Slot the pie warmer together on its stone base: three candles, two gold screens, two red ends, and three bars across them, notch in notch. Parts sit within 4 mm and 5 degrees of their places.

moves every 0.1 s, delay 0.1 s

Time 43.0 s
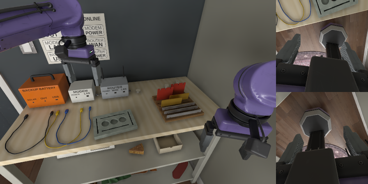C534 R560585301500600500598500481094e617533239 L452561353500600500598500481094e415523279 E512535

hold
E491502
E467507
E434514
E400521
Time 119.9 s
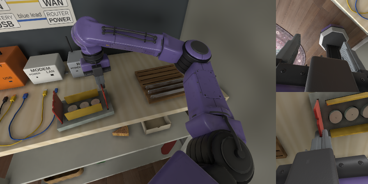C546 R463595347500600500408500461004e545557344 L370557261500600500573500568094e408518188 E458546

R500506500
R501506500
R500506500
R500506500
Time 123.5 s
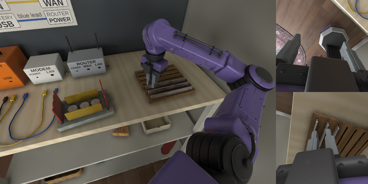C546 R517598355499600500429499571018e591570329 L370557261500600500573500568094e408518188 E458546

R534509505500523499500
R533510505500522499500
R532512504500522500500
R530514503500520500500
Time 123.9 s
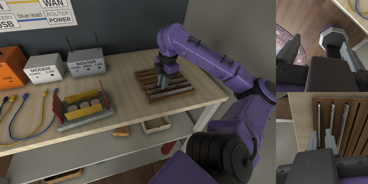C546 R530602357500600500452500588018e598577322 L370557261500600500573500568094e408518188 E458546

R523516503500515500500
R516517502500508499500
R508512501
hold
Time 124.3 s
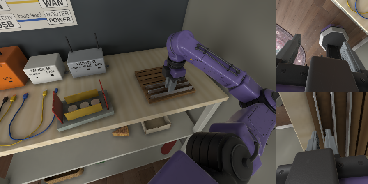C546 R537607358500600500468500595018e603583316 L370557261500600500573500568094e408518188 E458546

R500501500
hold
hold
R500504500499500500500
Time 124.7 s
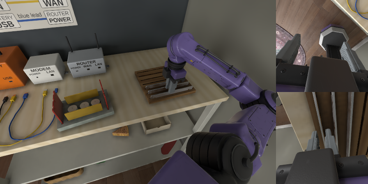C546 R538608358500600500468500595018e603584315 L370557261500600500573500568094e408518188 E458546

R500509500
R500512500
R500512500
R500512500
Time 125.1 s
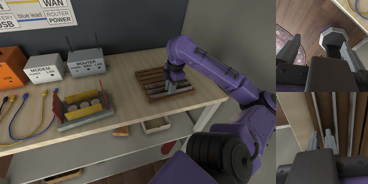C546 R538611358500600499468501595018e603585315 L370557261500600500573500568094e408518188 E458546

R500511500
R500508500
hold
hold
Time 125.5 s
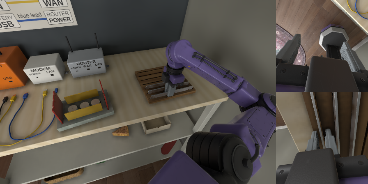C546 R538615358500600499468501595018e604586314 L370557261500600500573500568094e408518188 E458546

R500499500500500500482
hold
hold
hold
hold
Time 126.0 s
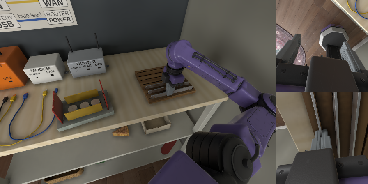C546 R538615358500600499468501595004e604586314 L370557261500600500573500568094e408518188 E458546

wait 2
R500487499
R498473499
R489459496
R478453493
R464455489500499500500
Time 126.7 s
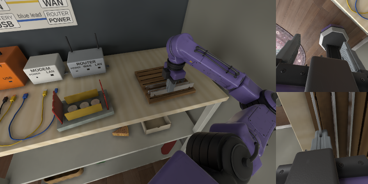C546 R537607358500600499468500595004e603583316 L370557261500600500573500568094e408518188 E458546

R455462486
R448471484500498500500
R445477482
R443482481
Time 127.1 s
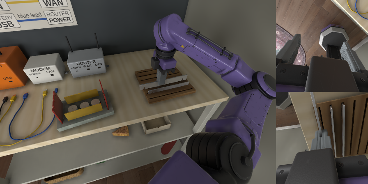C546 R522593353500600499467501594004e594572327 L370557261500600500573500568094e408518188 E458546

R442484481500499501500
R441486482500498501500
R441486482e453475520
R442486482e450477517
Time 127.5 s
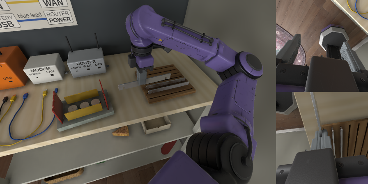C546 R502587346501600499465501594004e579560336 L370557261500600500573500568094e408518188 E458546

R442486482501499501500
R442486482501498501500
R441486481
R441486482e444482502
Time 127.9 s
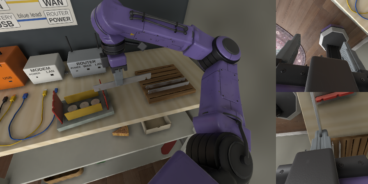C546 R481582339501600500464501593004e560551341 L370557261500600500573500568094e408518188 E458546

R441488482500499501500
R441492482500498501500
R442499482
R447511484501499501500e450502493
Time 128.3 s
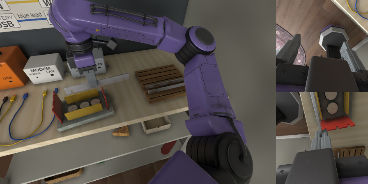C546 R459578332501600499462501593004e540545340 L370557261500600500573500568094e408518188 E458546

R456523487501499501500
R472528493
R487525498
R497516501
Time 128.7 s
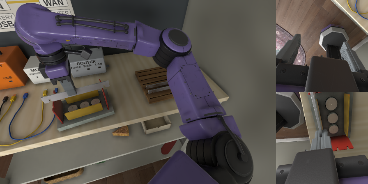C546 R443584326501600500460500592004e524547338 L370557261500600500573500568094e408518188 E458546

hold
hold
hold
R500500500
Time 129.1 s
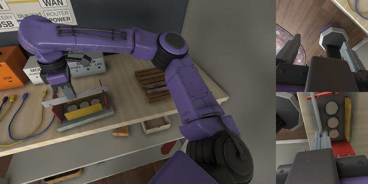C546 R442588326500600500461500592004e523549338 L370557261500600500573500568094e408518188 E458546

R500501501
R500503501
R500505500
R500506500
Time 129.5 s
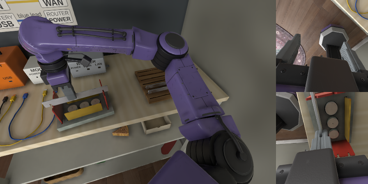C546 R442589327500600500461500592004e524549338 L370557261500600500573500568094e408518188 E458546

R501506500
R501506500
R501506500
R500506500
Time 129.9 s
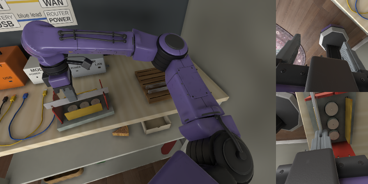C546 R442591327500600500461500592004e524550339 L370557261500600500573500568094e408518188 E458546

R500506500
R500506499e499507502
R500506500
R500506500
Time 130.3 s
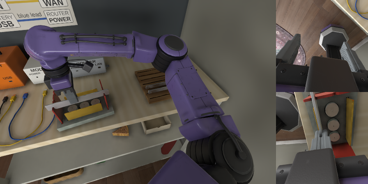C546 R442594327500600500461500592004e524552340 L370557261500600500573500568094e408518188 E458546

R500506500
R500506499
hold
R501502500
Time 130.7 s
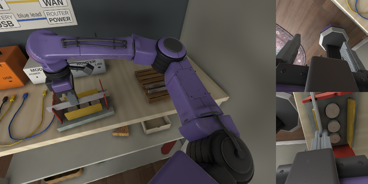C546 R442596327500600500461500592004e524553340 L370557261500600500573500568094e408518188 E458546

hold
hold
R500501500
R500501500500500500514
